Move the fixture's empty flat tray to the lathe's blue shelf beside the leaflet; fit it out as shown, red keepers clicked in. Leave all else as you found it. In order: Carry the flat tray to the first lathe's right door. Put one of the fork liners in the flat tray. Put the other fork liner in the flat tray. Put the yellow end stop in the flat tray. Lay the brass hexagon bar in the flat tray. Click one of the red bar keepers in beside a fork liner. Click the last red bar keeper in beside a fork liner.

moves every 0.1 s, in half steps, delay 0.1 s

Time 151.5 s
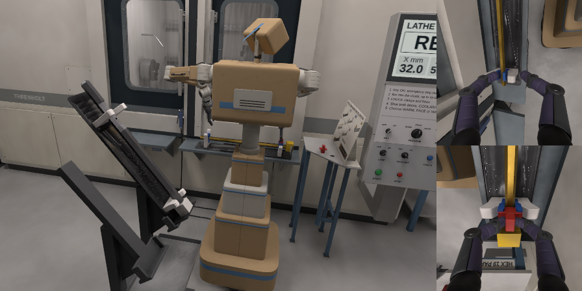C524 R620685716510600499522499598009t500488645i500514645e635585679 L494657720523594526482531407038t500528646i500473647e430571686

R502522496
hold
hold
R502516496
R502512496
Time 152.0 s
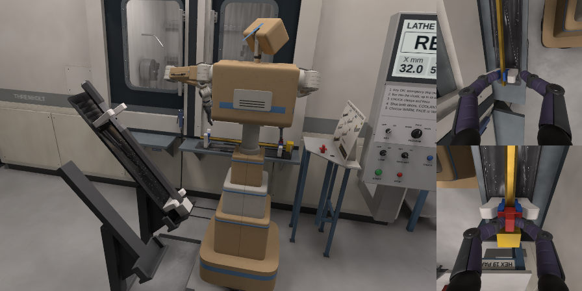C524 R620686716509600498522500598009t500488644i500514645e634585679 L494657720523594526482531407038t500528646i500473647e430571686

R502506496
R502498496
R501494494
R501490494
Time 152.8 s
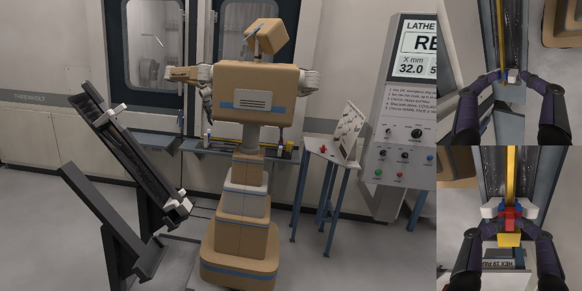C524 R620685716510600499522499598009t500488645i500514645e636585679 L494657720523594526482531407038t500528646i500473647e430571686

Rt500499500i500501500
Rt500497500i500503500
R502488496t500495499i500504499
R503476498t500485500i500513500
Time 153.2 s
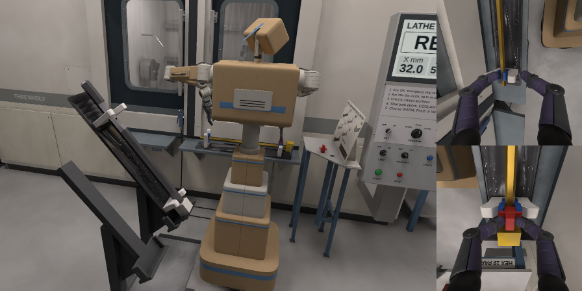C524 R620685716510600499522499598015t500485645i500517646e636584679 L494657720523594526482531407038t500528646i500473647e430571686

R508460497
R516444495500500497500t500491501i500508501e524460505
R536434488499500496500
R556430481496500495500
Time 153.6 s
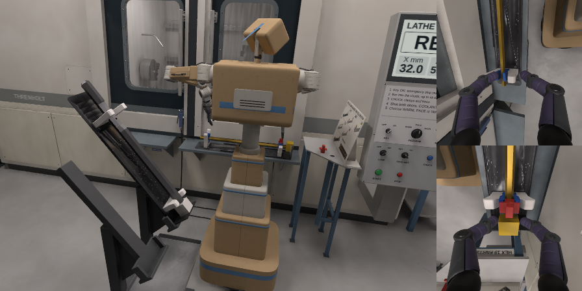C524 R623675716511599499521498598040t500471646i500528646e641579679 L494657720523594526482531407038t500528646i500473647e430571686

R578436467496500491500
R591444455494500489500e563450481
R593454441494500489500e568448471 Le504494505
R592462426494500489500e566450465
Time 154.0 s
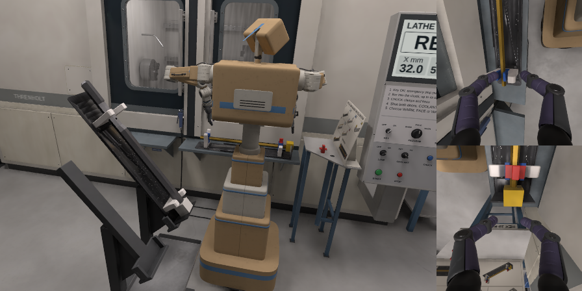C524 R639663709517598497521499598041t500471646i500528647e654569676 L495657720523594526482531407038t500528646i500473647e430571686

R586470411496500488500e566458458
R578476404497500490500
R571482397496500491500
R564490392496500491500e555484444 Le502500503
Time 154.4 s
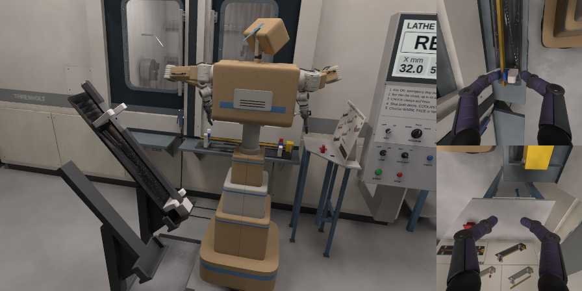C524 R657657690525597496521499598041t500471646i500528647e670560666 L495657720523594526482531407038t500528646i500473647e430570686

R559494389496500491500e548482444
R553496388497500492500e544490442
R543500401497500492500
R535500414498500494500
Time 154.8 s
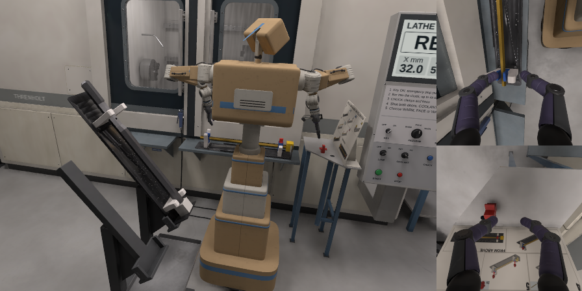C524 R669656667530595494520500598041t500471646i500528647e682557652 L495657720523594526482531407038t500528646i500473647e430570686

R525500439499500496500
R514500459
R506498481498500497500
hold
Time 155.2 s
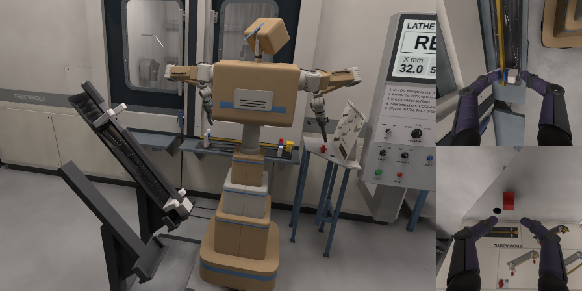C524 R674657655533594494520500598041t500471646i500528647e687558643 L495657720523594526482531407038t500528646i500473647e430570686

hold
hold
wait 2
R499498498
R497500500
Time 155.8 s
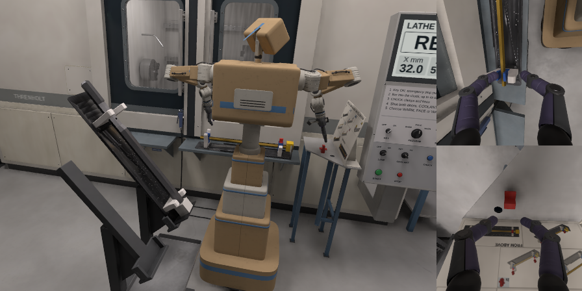C524 R674656655534594493520500598041t500471646i500528647e687559643 L495657720523594526482531407038t500528646i500473647e430570687

hold
hold
hold
R500504497
R500514497
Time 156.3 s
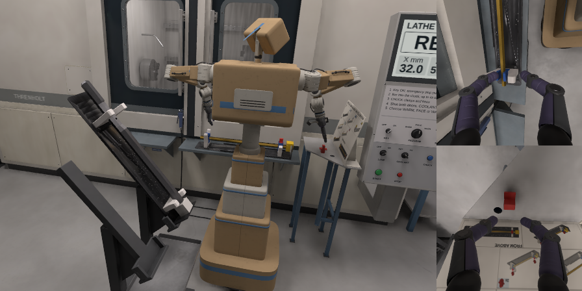C524 R673657655534594493520500598041t500471646i500528647e687559644 L495657720523594526482531407038t500528646i500473647e430570686

R499528498501502502500
R500538500
R502538499
R500534497500500500500
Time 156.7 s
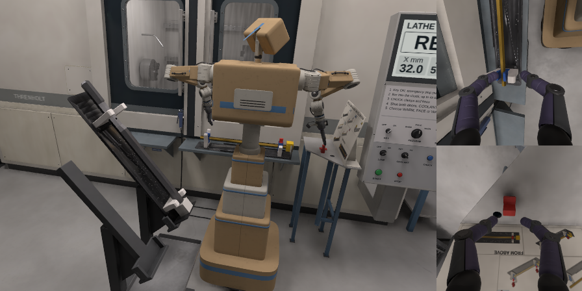C524 R674663656533594493521500598041t500471646i500528647e687562645 L495657720523594526482531407038t500528646i500473647e430570686

R499524498
R498512497
hold
hold
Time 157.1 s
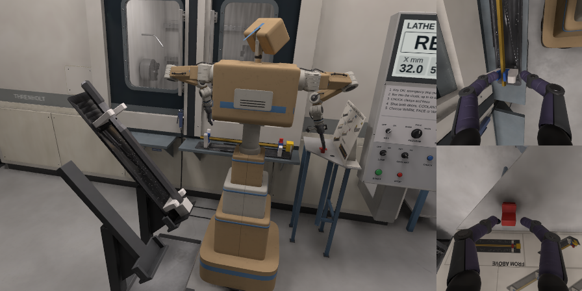C524 R674669656533594492521500598041t500471646i500528647e686566646 L495657720523594526482531407038t500528646i500473647e430570686

hold
R500500500t500505500i500495500
hold
R500500497t500505500i500495500
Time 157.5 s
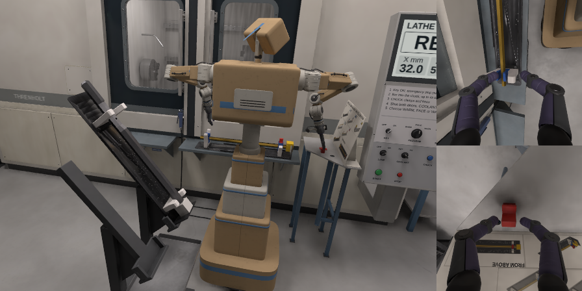C524 R673669656533594493521500598036t500474646i500526647e686566646 L495657720523594526482531407038t500528646i500473647e430570687

R500500497t500505500i500495500
R500502497t500505500i500495500
Rt500505500i500495500
R499500498t500505500i500495500
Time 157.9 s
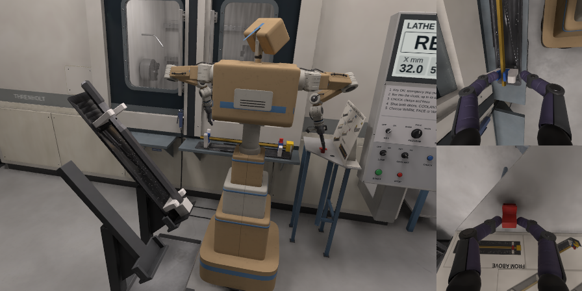C524 R674670655533594493521500598024t500479646i500520647e686567646 L495657720523594526482531407038t500528646i500473647e430570686

Rt500505498i500493497
Rt500514494i500479491
R499496498t500523489i500467483
R499486498t500525488i500464481
R499472498
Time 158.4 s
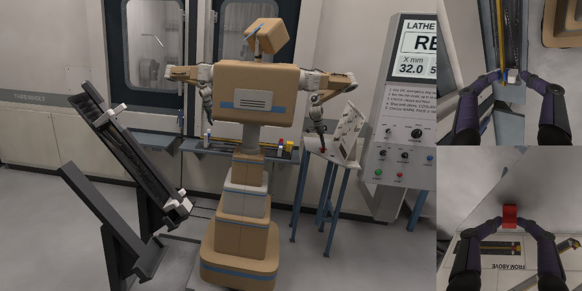C524 R674670656533594493521500598020t500482646i500518646e686567646 L495657720523594526482531407038t500528646i500473647e430570687

R499454498
R498440501
R491436512500496500500
R484438525498490501500e491456514
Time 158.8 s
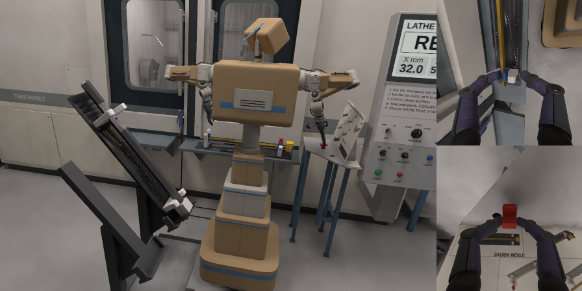C524 R673661656533594493521500598019t500482645i500518646e687562644 L495657720523594526482531407038t500528646i500473647e430570687

R470456547498480504500e474456539
R456476568498470504500e463470558
R442498583496464505500e453490570
R431510591498458507500e444500572
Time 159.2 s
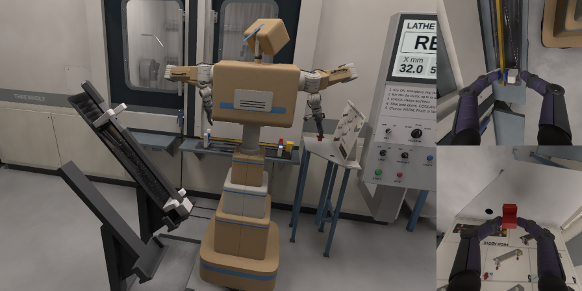C524 R667652666531595497507501600019t500482645i500518646e683554650 L495657720523594526482531407038t500528646i500473647e430570687

R423516595500454507500
R421516591500452507500
R417516589502448506500
R414518582502446506500
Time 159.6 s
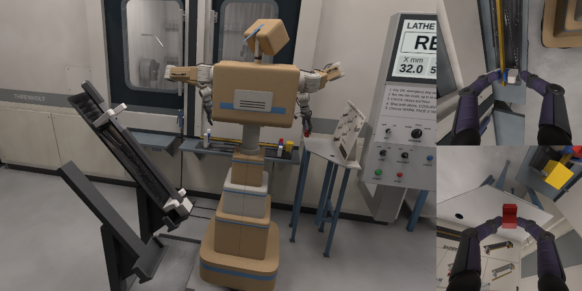C524 R652655686527596505475502597019t500482645i500518646e670555665 L495657720523594526482531407038t500528646i500473647e430571686

R409518578504444505500
R404520572504444502500
R396522565506442501500
R396520555506440501500
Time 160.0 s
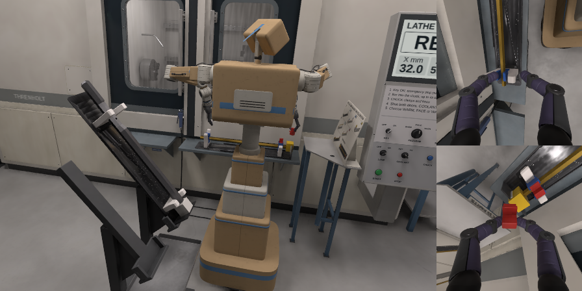C524 R632660704520597515438501579019t500482645i500518646e656559676 L495657720523594526482531407038t500528646i500473647e430571686

R392520546507438500500
R392520536510440497500e420520523
R399518525510446497500e423514517
R415514516508454497500
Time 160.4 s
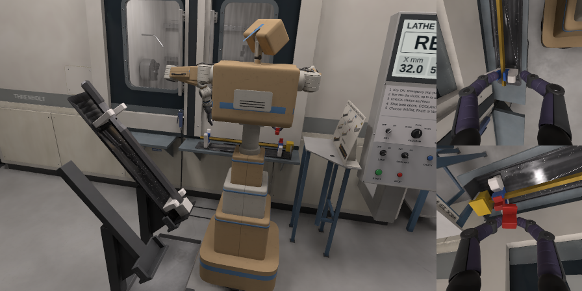C524 R609665715512596526410499544019t500482645i500518646e640564682 L494657720523594526482531407038t500528646i500473647e430570686

R440510507506466498500
R462506503506478498500
R484502499
hold
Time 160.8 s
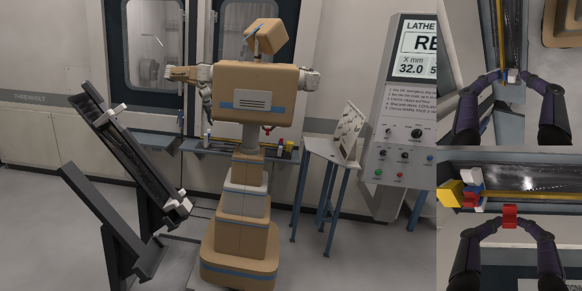C524 R594668718507594533402500519019t500482645i500518646e629566684 L494657720523594526482531407038t500528646i500473647e430570687

hold
hold
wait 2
R505496496
hold
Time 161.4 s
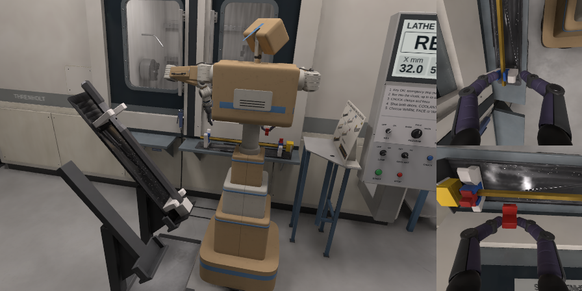C524 R593668718506594533402500519019t500482645i500518646e629566684 L494657720523594526482531407038t500528646i500473647e430570687

hold
hold
B500504500
B501514500
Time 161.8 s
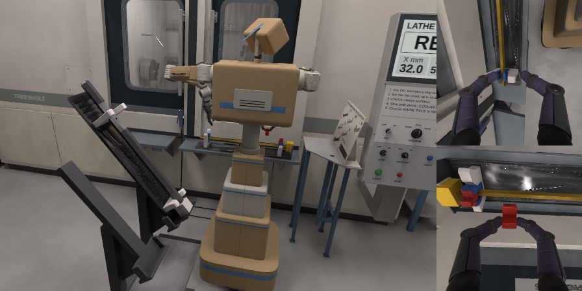C524 R594668718506594533402500519019t500482645i500518646e629566684 L494657720523594526482531407038t500528646i500473647e430570687

B503528500
B504542499
B504551499
B505557499
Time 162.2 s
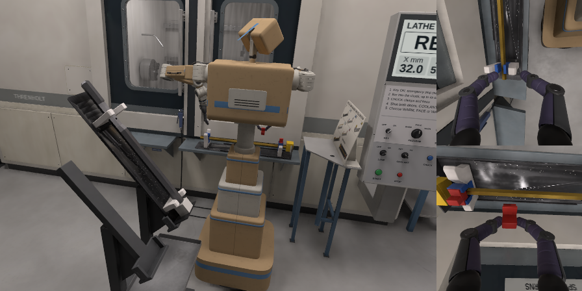C524 R584668721506594533402500519019t500482645i500518646e618566687 L485657723523594526482531407038t500528646i500473647e420570690

B505559499
B505557499
B504549499
B503537500
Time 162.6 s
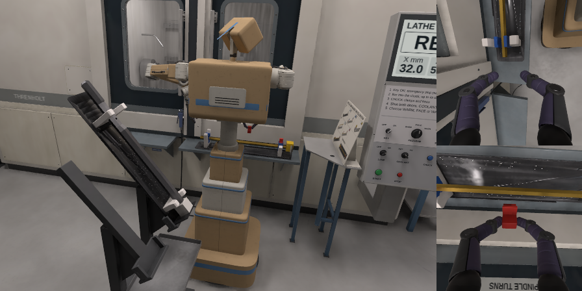C524 R560668728507594533402500519019t500482645i500518646e595566693 L460657730523594526481531407038t500528646i500473647e396570697

B502524500
B501511500
B500509500
B500518500
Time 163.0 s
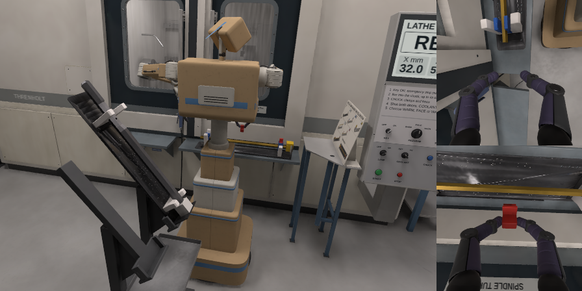C524 R549668731507594533402500519019t500482645i500518646e586566696 L450657733523594526481531407038t500528646i500473647e386570701

B500530499
B500540499
B500548499
B501556499
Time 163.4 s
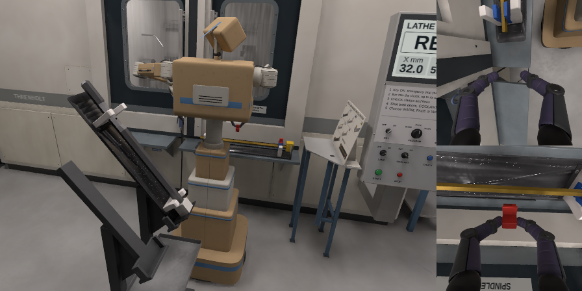C524 R538668733506594533402500519019t500482645i500518646e573566698 L439657735523594526481531407038t500528646i500473647e374570702

B501559499
R502498499 B500562500
B500562500
B500561499
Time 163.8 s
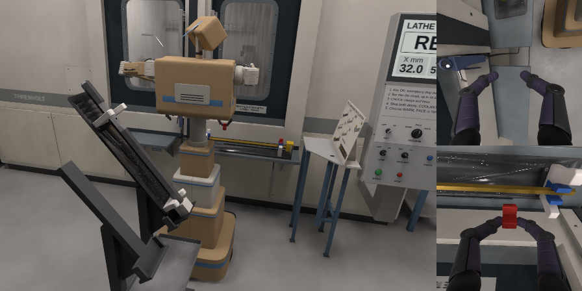C524 R514668738507594533402500520019t500482645i500518646e549566703 L415657741523594526481531407038t500528646i500473647e350570708

B500556499
B500547500
B500539500
B500526500
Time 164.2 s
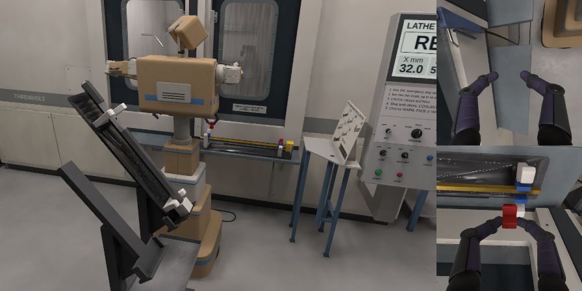C524 R491668743507594533402500520019t500482645i500518646e526566708 L391657746524594526481531407038t500528646i500473647e327570713

B500515500
hold
hold
hold
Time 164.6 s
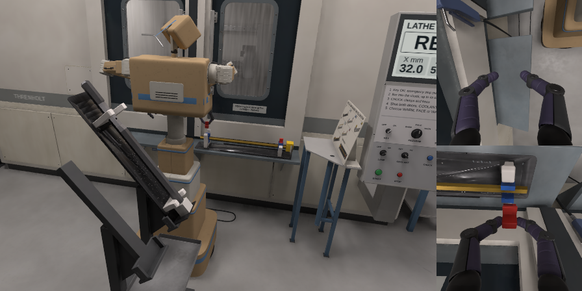C524 R484668744507594533402500520019t500482645i500518646e519566709 L384657747523594526481531407038t500528646i500473647e320570715

hold
hold
hold
hold
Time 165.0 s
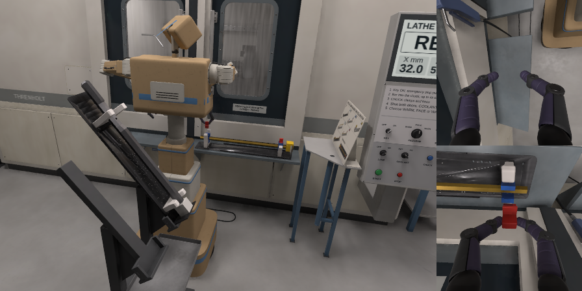C524 R483668744507594533402500520019t500482645i500518646e519566709 L384657747523594526481531407038t500528646i500473647e320570714

R505504496498500501500
R506514495497498502500
R508530494496498505500
R508540494496496505500
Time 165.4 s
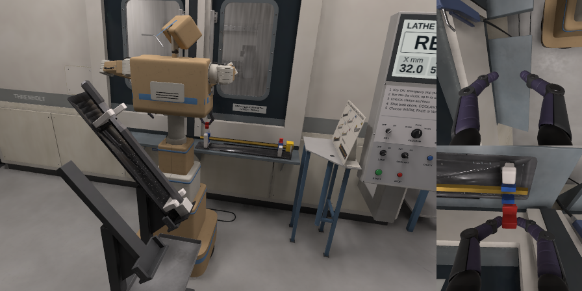C524 R484669744506595532402500519019t500482645i500518646e519567709 L384657747523594526481531407038t500528646i500473647e320570714

R506544495
R505542496e504546492
R502536496
R502530496
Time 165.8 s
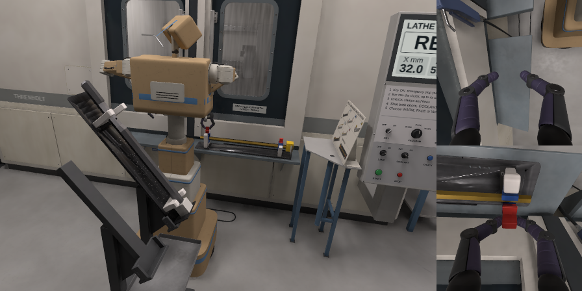C524 R485679743503595530402498518019t500482645i500518646e521575708 L384657747523594526481531407038t500528646i500473647e320570714

R500524497
R500522497e497526492
R500520497e501528492
R503518498e500524493
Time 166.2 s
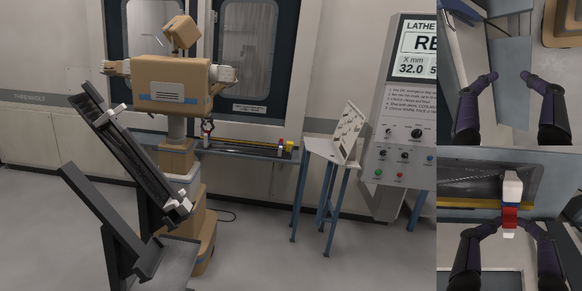C524 R485685743503595531402498518019t500482645i500518646e520581707 L384657747523594526481531407038t500528646i500473647e320570714

R502520496e498522494
R503520498
hold
hold
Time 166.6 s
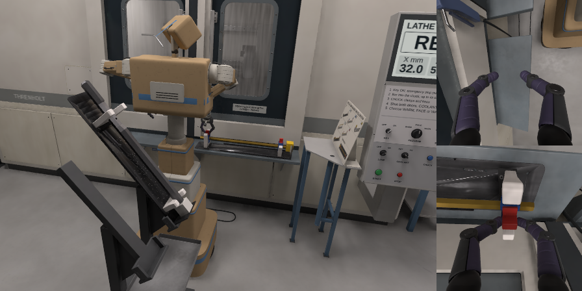C524 R485686744503595531402498518019t500483645i500518645e521583706 L384657747523594526481531407038t500528646i500473647e320570714

R502514496
R502508496
R502502496
R502496496
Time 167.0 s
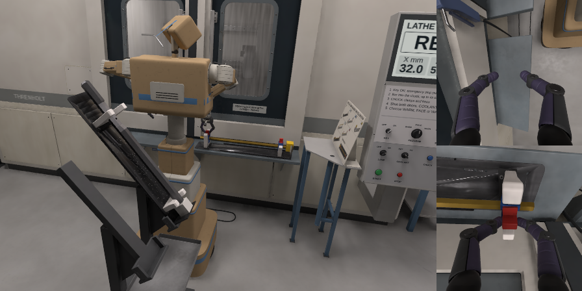C524 R485686743503595531402498518019t500483645i500518645e521583706 L384657747523594526481531407038t500528646i500473647e320570714

R502492496
R503490498
R503490498
hold
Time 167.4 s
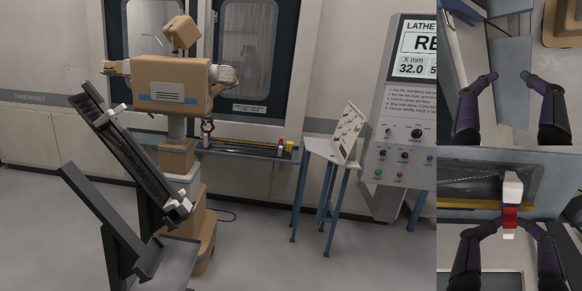C524 R485685743503595530402498518019t500483645i500519646e522582706 L384657747523594526481531407038t500528646i500473647e320570714

hold
Rt500512495i500480492
R502494499t500499500i500499500
R502496499t500498500i500502500
Rt500496500i500504500
R500488497t500490500i500510499
R502478496t500489500i500511499
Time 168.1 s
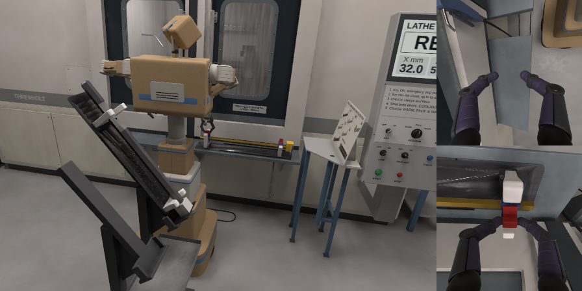C524 R485685744503595531402498518025t500480645i500522647e522582706 L384657747523594526481531407038t500528646i500473647e320570714

R501462494i500507500
R499446488t500497500
R496428478e512448509
R495416466
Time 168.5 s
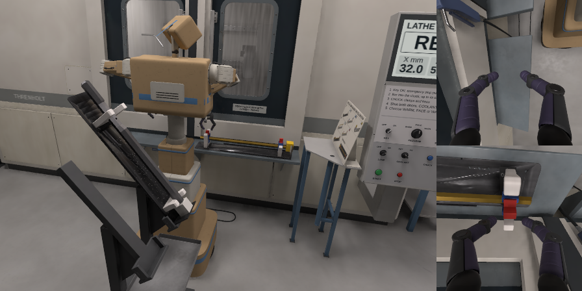C524 R485677743503595531402498518045t500469645i500531646e524577707 L384657747523594526481531407038t500528646i500473647e320570714

R493408453
R491408444
R491418444e494438505
R493434453e482434503
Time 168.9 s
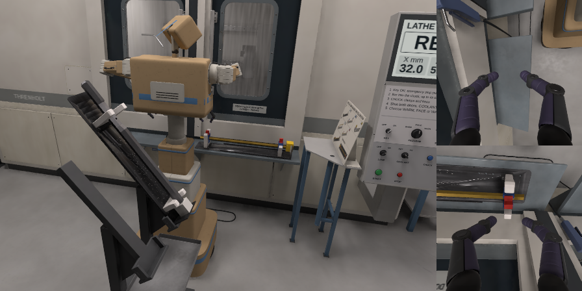C524 R483659734503595531402497517045t500469645i500531647e527565708 L384657747523594526481531407038t500528646i500473647e320570714

R494452465e486450501
R498470477e490472500
R500486487
hold
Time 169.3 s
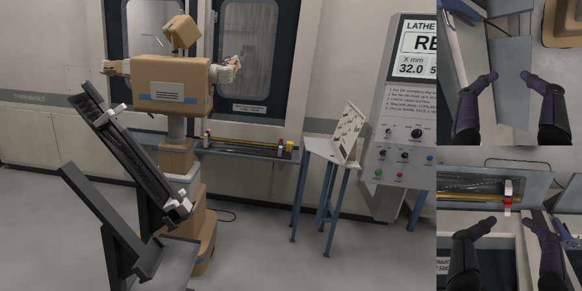C524 R482648727503595531402498517045t500469645i500531647e524554708 L384657747523594526481531407038t500528646i500473647e320570714

R500496497
hold
hold
hold
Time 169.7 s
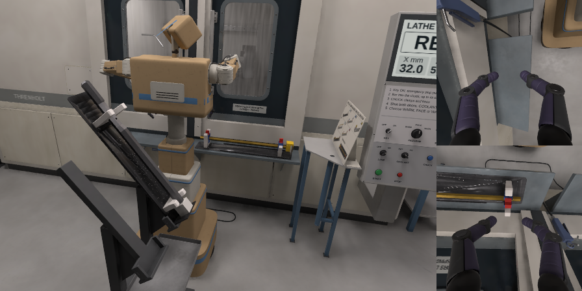C524 R482648726503595531402498518045t500469645i500531647e524554708 L384657747523594526481531407038t500528646i500473647e320570714

hold
hold
hold
hold
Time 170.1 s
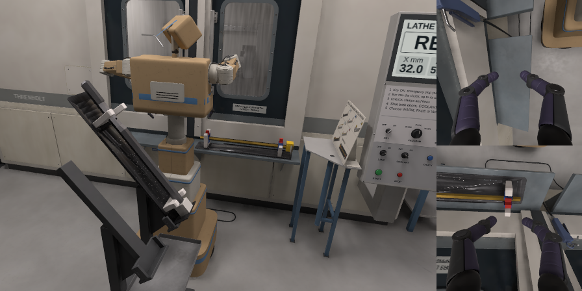C524 R482648726503595531402498518045t500469645i500531647e524554708 L384657747523594526481531407038t500528646i500473647e320570714

done
